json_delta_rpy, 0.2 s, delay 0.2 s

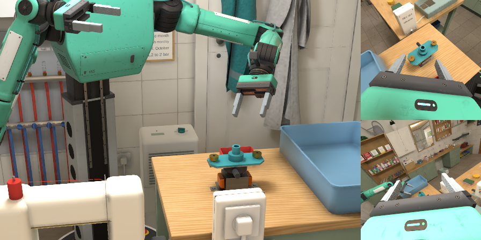R 500 -166 504, 72 69 -7, 67 -72 -17, 110. L 609 222 210, 43 -62 -66, -89 -40 -20, 80. Base. Camera 1683 -672 733, -79 48 -37, 52 85 0

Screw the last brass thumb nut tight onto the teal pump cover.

{"left": {"position": {"x": -3.2, "y": 1.5, "z": 0.4}, "rotation": {"roll": -2.3, "pitch": 1.3, "yaw": 1.7}}}
